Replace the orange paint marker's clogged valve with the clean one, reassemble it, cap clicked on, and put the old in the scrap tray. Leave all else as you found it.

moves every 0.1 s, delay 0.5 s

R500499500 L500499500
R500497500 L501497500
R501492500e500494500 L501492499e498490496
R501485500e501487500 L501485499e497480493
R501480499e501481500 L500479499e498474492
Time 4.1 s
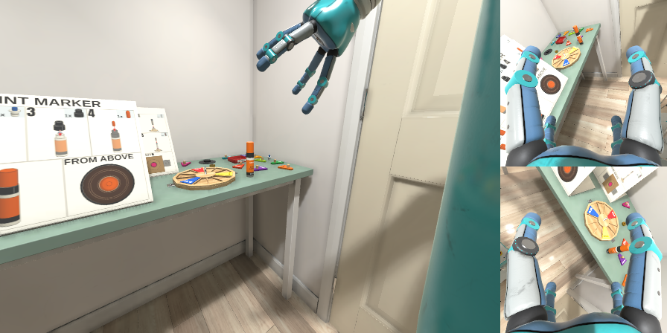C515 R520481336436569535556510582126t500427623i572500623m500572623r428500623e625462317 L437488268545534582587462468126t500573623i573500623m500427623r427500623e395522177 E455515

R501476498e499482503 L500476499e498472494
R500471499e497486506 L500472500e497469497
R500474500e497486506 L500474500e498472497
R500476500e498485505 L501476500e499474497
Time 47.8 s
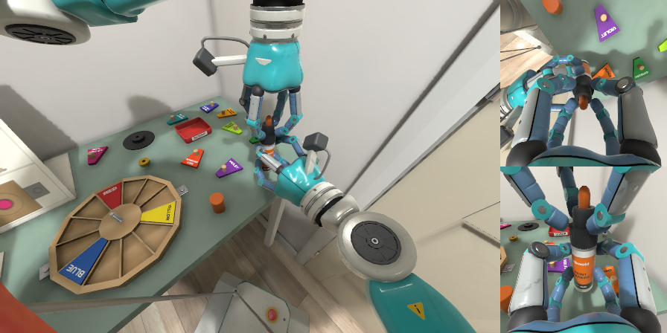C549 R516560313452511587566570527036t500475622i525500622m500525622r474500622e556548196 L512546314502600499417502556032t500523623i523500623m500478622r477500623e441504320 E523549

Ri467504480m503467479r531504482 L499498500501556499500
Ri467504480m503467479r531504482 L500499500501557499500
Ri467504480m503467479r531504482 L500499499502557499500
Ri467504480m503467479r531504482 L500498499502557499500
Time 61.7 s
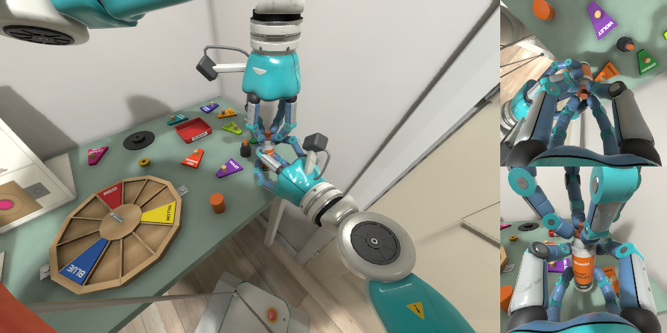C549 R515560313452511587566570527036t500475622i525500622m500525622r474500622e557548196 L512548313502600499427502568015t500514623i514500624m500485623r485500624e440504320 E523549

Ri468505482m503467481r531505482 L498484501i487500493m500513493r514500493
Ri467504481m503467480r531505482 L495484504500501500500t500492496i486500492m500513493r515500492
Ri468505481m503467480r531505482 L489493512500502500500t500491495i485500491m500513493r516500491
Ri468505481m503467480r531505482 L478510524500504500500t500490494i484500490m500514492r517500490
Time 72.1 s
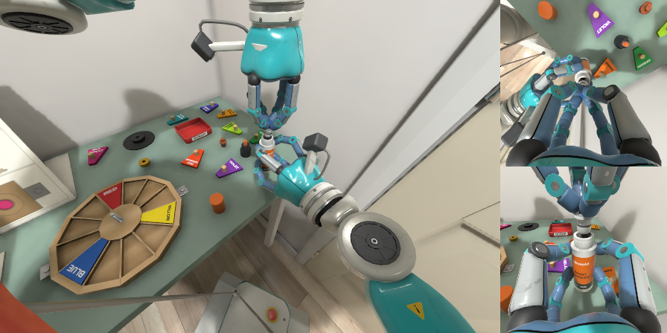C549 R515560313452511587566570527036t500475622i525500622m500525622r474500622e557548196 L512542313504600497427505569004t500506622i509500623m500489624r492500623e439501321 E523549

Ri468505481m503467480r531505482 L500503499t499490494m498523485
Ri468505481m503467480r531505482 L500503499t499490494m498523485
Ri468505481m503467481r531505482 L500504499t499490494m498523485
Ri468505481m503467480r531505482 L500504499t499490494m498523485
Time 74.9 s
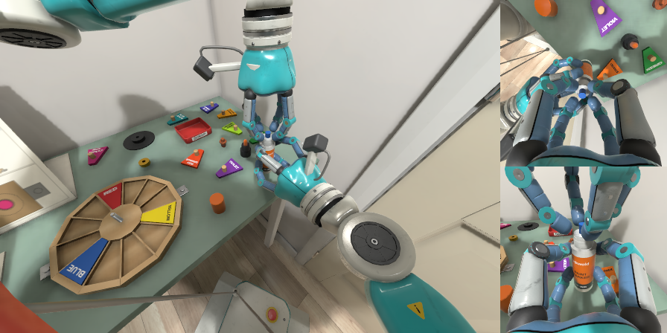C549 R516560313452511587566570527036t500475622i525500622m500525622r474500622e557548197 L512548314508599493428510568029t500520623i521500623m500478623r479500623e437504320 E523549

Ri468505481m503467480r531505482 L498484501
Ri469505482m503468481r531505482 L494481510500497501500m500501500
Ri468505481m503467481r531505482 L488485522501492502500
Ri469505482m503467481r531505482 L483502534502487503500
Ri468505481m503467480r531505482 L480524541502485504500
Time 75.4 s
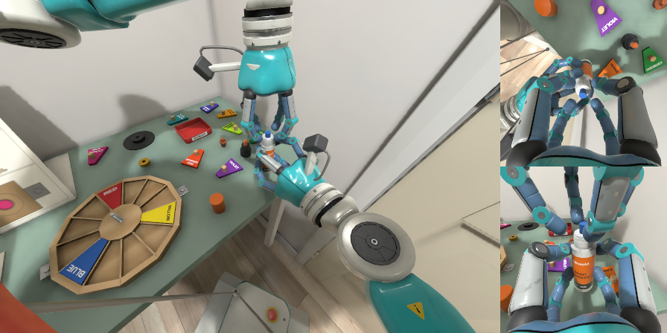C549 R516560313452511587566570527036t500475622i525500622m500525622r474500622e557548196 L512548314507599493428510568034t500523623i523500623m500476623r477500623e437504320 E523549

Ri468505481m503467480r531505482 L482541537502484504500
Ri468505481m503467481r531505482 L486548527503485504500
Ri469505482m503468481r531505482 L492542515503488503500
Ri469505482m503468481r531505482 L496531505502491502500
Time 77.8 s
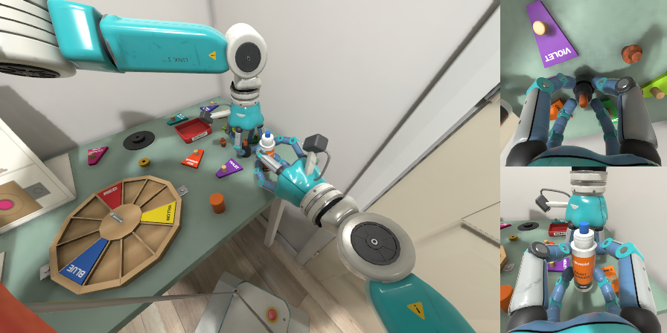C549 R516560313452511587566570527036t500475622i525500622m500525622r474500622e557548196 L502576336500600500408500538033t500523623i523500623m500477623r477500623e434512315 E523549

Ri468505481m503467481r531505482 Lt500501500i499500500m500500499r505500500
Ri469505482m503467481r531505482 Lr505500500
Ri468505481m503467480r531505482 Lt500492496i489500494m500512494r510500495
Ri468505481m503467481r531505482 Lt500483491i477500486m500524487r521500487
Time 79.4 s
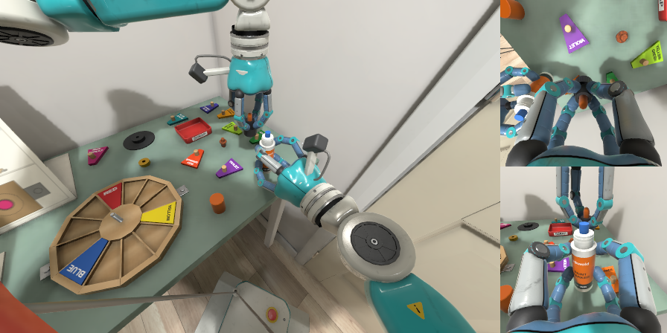C549 R516560313452511587566570527036t500475622i525500622m500525622r474500622e557548196 L506548327501600500415501553015t500514622i514500623m500486622r486500622e435501321 E523549

Ri469505482m503467481r531505482 L500508498
Ri468505481m503467480r531505482 L500503499
Ri468505481m503467480r531505482 L500500500t500489494
Ri468505481m503467481r531505482
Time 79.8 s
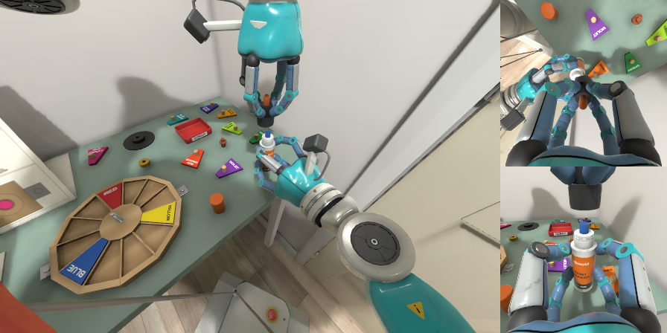C549 R516560313452511587566570527036t500475622i525500622m500525622r474500622e557548197 L512539314502600499422502563015t500514622i514500623m500486622r486500622e441497323 E523549

Ri469505482m503468481r531505482 Li485500492m500516492r512500494
Ri469505482m503468481r531505482 L500500500
Ri468505481m503467480r531505482
Ri468505481m503467480r531505482 L500501500
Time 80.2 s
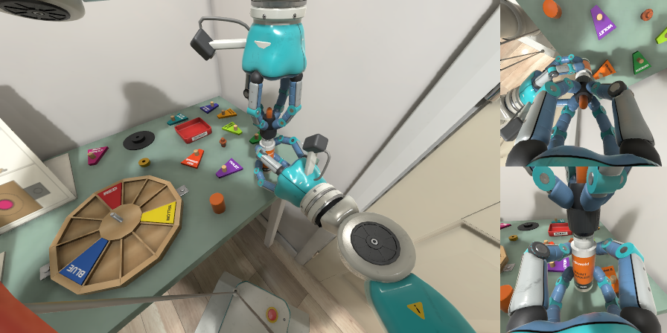C549 R516560313452511587566570527036t500475622i525500622m500525622r474500622e557548196 L513542313502600498423502563015t500514623i514500623m500486622r486500622e441498323 E523549

Ri468505481m503467481r531505482 L499502499
Ri469505482m503468481r531505482 L499503499
Ri469505482m503468481r531505482 L500503499
Ri469505482m503467481r531505482 L500504500
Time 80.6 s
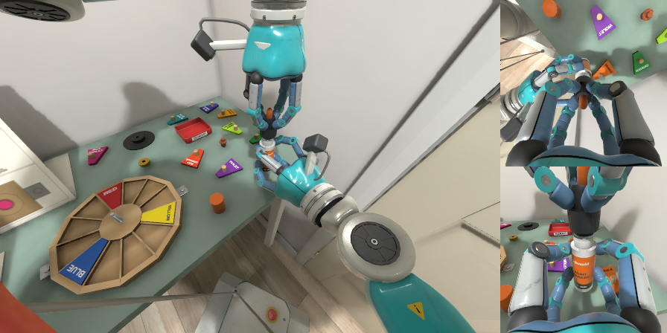C549 R516560313452511587566570527036t500475622i525500622m500525622r474500622e557548196 L513542313502600498423502563015t500514623i514500623m500486623r486500622e441498323 E523549

Ri468505482m503467481r531505482 L500504499
Ri468505481m503467481r531505482 L500502499
Ri469505482m503468481r531505482
Ri468505482m503467481r531505482 L500499500
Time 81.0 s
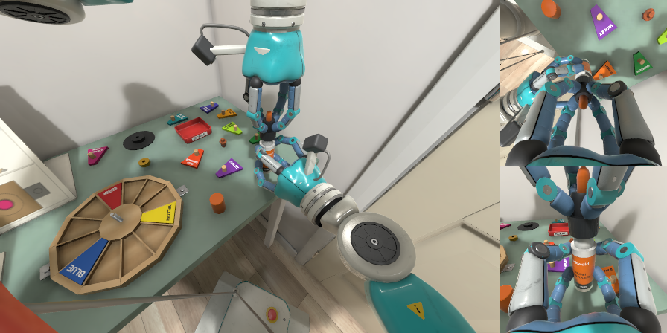C549 R516560313452511587566570527036t500475622i525500622m500525622r474500622e557548196 L512544313501600498423502563015t500514623i514500623m500486623r486500622e441499322 E523549

Ri468505481m503467480r531505482
Ri469505482m503467481r531505482 L500499500501501500500t500490495m499516491r511500494
Ri469505482m503468481r531505482 L500499499501517499500
Ri468505482m503468481r531505482 L500500499501540499500i486500493m499517491
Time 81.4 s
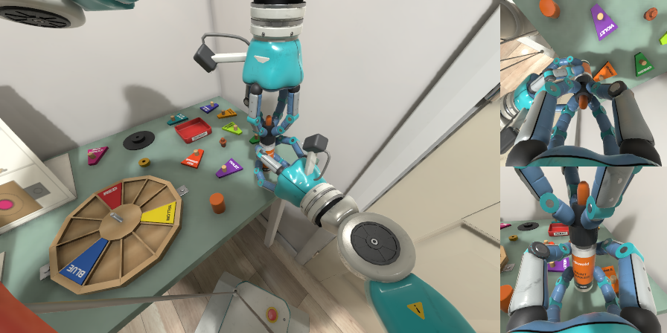C549 R516560313452511587566570527036t500475622i525500622m500525622r474500622e557548196 L513545313502600498423502563015t500514623i514500623m500486623r486500622e441500322 E523549

Ri468505482m503468481r531505482 L500501500501554500500m499516491
Ri469505482m503467480r531506482 L500501500501557500500m499516491
Ri469506482m503467480r531506482 L500501500501557499500t500489494i485500492m499517490r512500494
Ri470506483m503467480r531506482 L499500499501557499500t500487493i483500491m499519489r514500493
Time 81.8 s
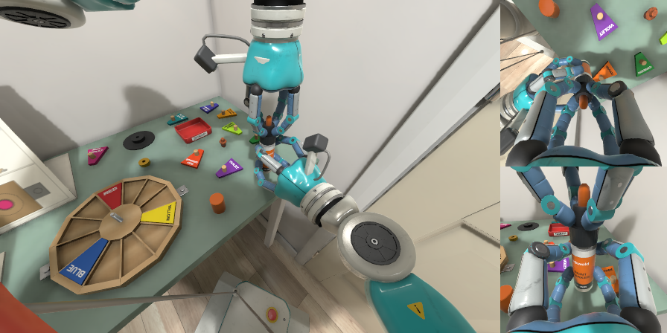C549 R516560313452511587566570527036t500475622i525500622m500525622r474500622e557548197 L513546313502600499425502566015t500514623i514500623m500486623r485500622e440499322 E523549

Ri469506482m503467480r531506482 L499500499502558499500t500486492i481500489m499521487r516500491
Ri469506482m503468481r531506482 L500500499502558499500t500485491i479500488m499523486r518500490
Ri469506482m503467480r531506482 L500500500501558500500m499523486
Ri469506483m503467480r531506482 L500500500501558500500m499523486
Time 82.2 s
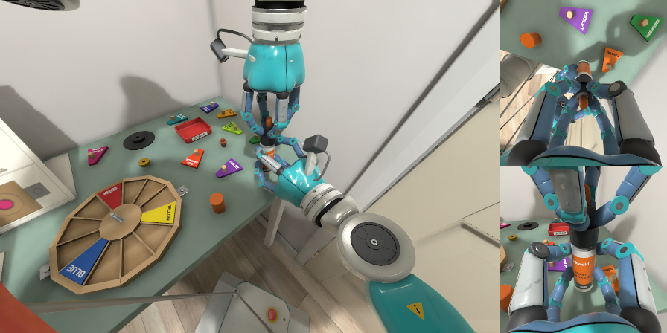C549 R516561313452511587566570527036t500475622i525500622m500525622r474500622e557548196 L513546313501600499492501600015t500514623i514500623m500486622r485500622e440494325 E523549

Ri469506483m503467480r531506482 L500500499501558499500t500484491i479500487m499523485
Ri469506482m503467480r531506482 L500500499501558499500i478500487m499524485r518500490
Ri469506483m503467481r531506482 L500501499501557499500m499524485
Ri470506483m503467480r531506482 L500500500501557500500m499524485
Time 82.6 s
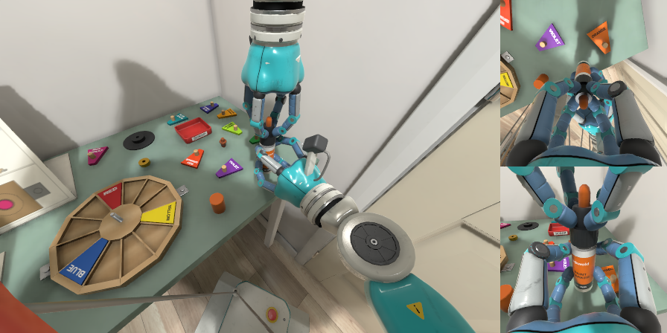C549 R516561313452511587566570527036t500475622i525500622m500525622r474500622e557548196 L513546313502600499569499572015t500514623i514500623m500486622r486500622e441488326 E523549

Ri470506483m503467480r531506482 L499500500501558500500m498524485
Ri470506483m503467480r530506482 L499500500501558499500i479500487m498524485
Ri469506482m503467480r531506482 L500501499501558499500m498524485
Ri469506482m503467480r531506482 L500500499502558500500m498524485
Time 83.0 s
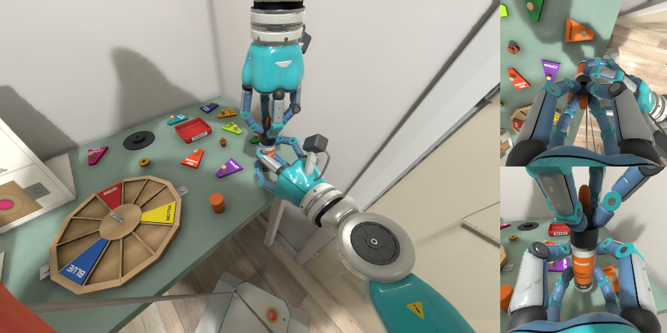C549 R516561313452511587566570527036t500475622i525500622m500525622r474500622e557548196 L513546313502600499600498495015t500514622i514500623m500486622r486500622e441484327 E523549

Ri470506483m503466480r531506482 L500500499502558500500m498524485
Ri470506483m503467480r531506482 L500500500501557500500m498524485
R499498499i469506483m503467481r531506482 L499500500501557500500m498524485
Ri469506482m503467480r531506482 L500499500501558499500m498524485
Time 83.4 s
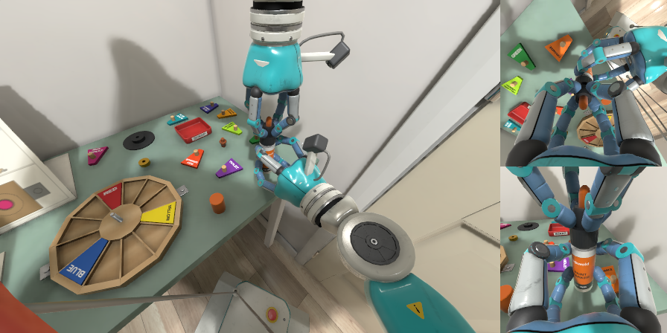C549 R516561313452511587566570527036t500475622i525500622m500525622r474500622e557548197 L513546313503600498563497422015t500514622i514500622m500486622r486500622e442480328 E523549

Ri469506483m503467480r531506482 L500499500501558499500m498524485
Ri470506483m503467481r531506482 L500499500502558500500m498524485
Ri470506483m503467480r531506482 L500499500502558500500i479500488m498524485
Ri469506482m503467480r530506482 L500499499502557500500m498524485
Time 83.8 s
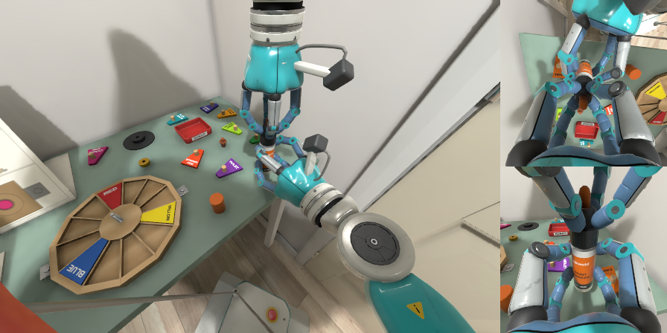C549 R516560313452511587566570527036t500475622i525500622m500525622r474500622e557548197 L513546313502600498483499401015t500514622i514500622m500486622r486500622e443477329 E523549

Ri469506482m503467480r531506482 L500499500501541500500m498524485
Ri469506482m503467481r531506482 L500499500500518500500m498524485
Ri469506483m503467481r531506482 Lm498524485
Ri469506482m503467480r531506481 Lm498523485
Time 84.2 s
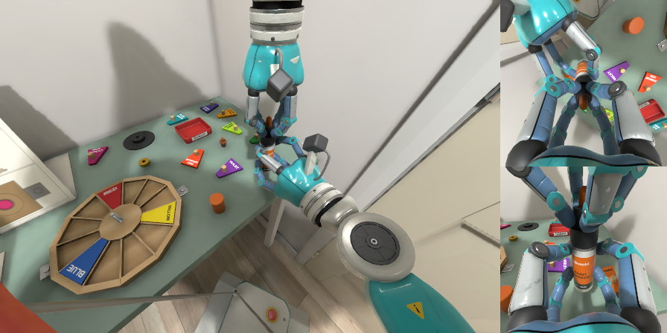C549 R516560313452511587566570527036t500475622i525500622m500525622r474500622e557548197 L512546313502600498415501448015t500514623i514500622m500486622r486500622e443474329 E523549

Ri469506483m503467481r531506482 Lt499486492i481500490m498521487r516500492
Ri469506483m503467481r531506482 Lt500493497i491500496m499510495r507500497
Ri469506482m503467480r531506482 Lt500501500i501500500m500499500r499500500
Ri469506482m503467481r530506482 Lt500502500i502500500m500498500r498500500
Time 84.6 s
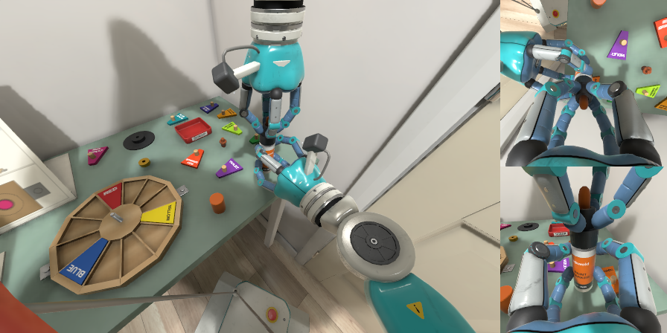C549 R516560313452511587566570527036t500475622i525500622m500525622r474500622e557548197 L512546313502600498400501493015t500514623i514500622m500486622r486500622e444473329 E523549

Ri469506482m503467480r530506482 Lt500503500i503500500m500497500r497500500
Ri469506482m503467481r530506482 Lt500503500i503500500m500497500r496500500
Ri468506481m503467480r531506482 Lt500507500i507500500m500494500r494500500
Ri467506481m503467481r531506482 L500499499m500494500
Ri468506481m503468481r531506482 Lr496500500
Ri469506482m503468481r530506482 Lm500497501
Ri469506482m503468481r530506482 Lr498500501
Ri469506482m503467481r530506482 L500499499500483500500
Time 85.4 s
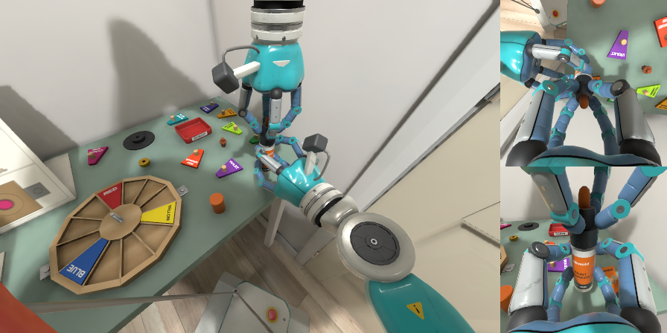C549 R515560313452511587566570527036t500475622i525500622m500525622r474500622e557548196 L512546314502600498400502492023t500518623i518500623m500482622r482500623e444473329 E523549

Ri468506481m503467480r531506482 L499499499500460500500
Ri468506481m503467480r531506482 L499499498499446500500
Ri468506481m503468481r531506482 L500498499499442500500
Ri468506481m503468481r530506482 L500498500499442501500
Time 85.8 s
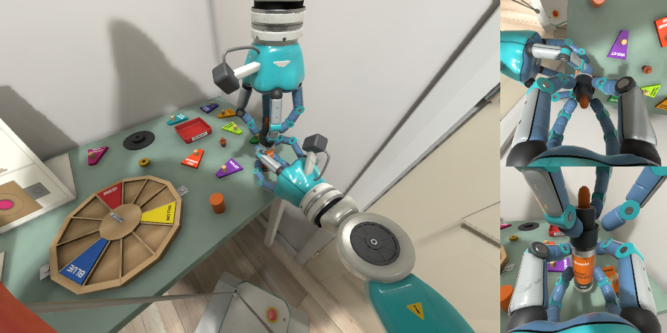C549 R515560313452511587566570527036t500475622i525500622m500525622r474500622e557548196 L513546313502600498400502492033t500524623i523500623m500477623r477500623e444473329 E523549

Ri469506482m503468481r530506482 L500498500499442501500
Ri468506481m503467480r530506482 L500498499499442500500
Ri468506481m503467480r531506482 L499499499499441500500
Ri468506481m503467480r531506482 L499499499499441501500
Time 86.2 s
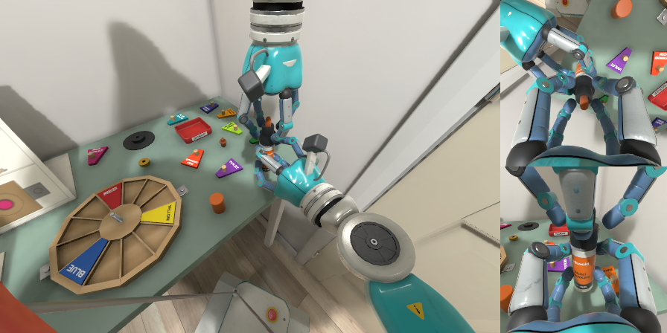C549 R516560313452511587566570527036t500475622i525500622m500525622r474500622e557548196 L512546313502600498421501438034t500524623i524500623m500476623r476500624e443475329 E523549

Ri468506481m503468481r531506482 L500499500499442501500
Ri469506482m503468481r531506482 L500499499499442500500
Ri469506482m503468481r530506482 L500499499499442500500
Ri468506481m503467480r530506482 L500498499499442501500
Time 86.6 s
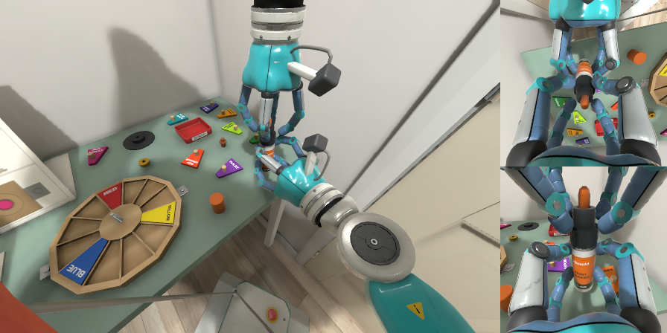C549 R516560313452511587566570527036t500475622i525500622m500525622r474500622e557548196 L512546313502600499495499400034t500524623i524500623m500476623r476500624e442479328 E523549

Ri468506481m503467481r530506482 L500498499499441501500
Ri468506482m503467481r531506482 L500498500499441501500
Ri469506482m503468481r531506482 L499499500499442501500
Ri469506482m503468481r530506482 L499499499499442501500
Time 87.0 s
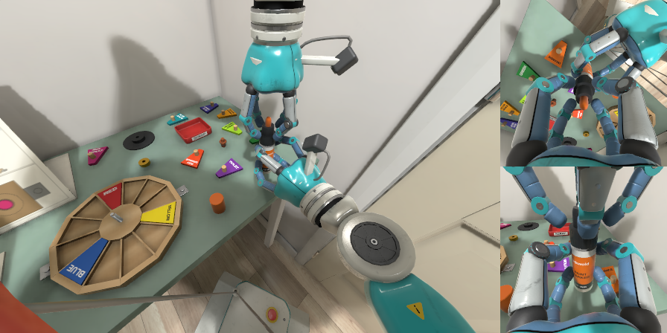C549 R516560313452511587566570527036t500475622i525500622m500525622r474500622e557548196 L512546313502600498573497431034t500524623i524500623m500476623r476500624e441482328 E523549

Ri469506482m503468481r530506482 L500499499500442501500
Ri468506481m503467481r530506482 L500499499500442501500
Ri468506481m503467480r531506482 L500499499499442500500e498507498
Ri468506482m503467481r531506482 L500498499499441500500
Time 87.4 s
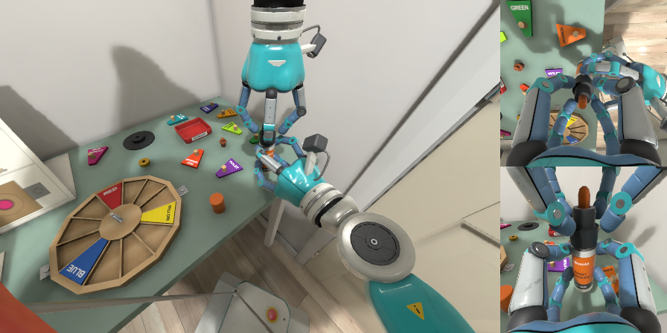C549 R516560313452511587566570527036t500475622i525500622m500525622r474500622e557548196 L513546313502600498599499511034t500524623i524500623m500476623r476500624e441486327 E523549

Ri469506482m503468481r530506482 L500498500499441501500
Ri469506482m503468481r530506482 L500499499499442501500
Ri469506482m503468481r530506482 L499499499499442501500
Ri468506481m503467481r530506482 L499499499499442501500
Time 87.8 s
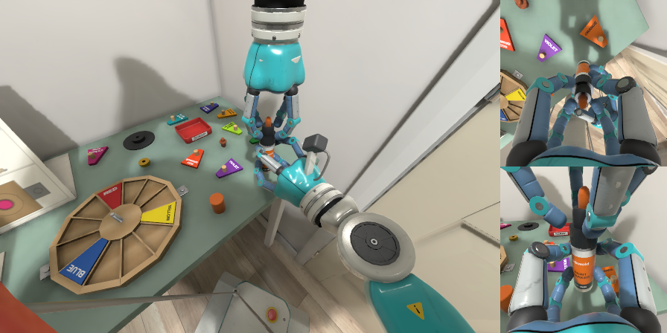C549 R516560313452511587566570527036t500475622i525500622m500525622r474500622e557548196 L512546313501600498557501582034t500524623i524500623m500476623r476500624e441490326 E523549

Ri468506481m503467480r531506482 L500498499499442501500
Ri468506481m503467480r531506482 L500499500500459500500
Ri469506482m503468481r530506482 L500499500500482500500
Ri469506482m503468481r530506482
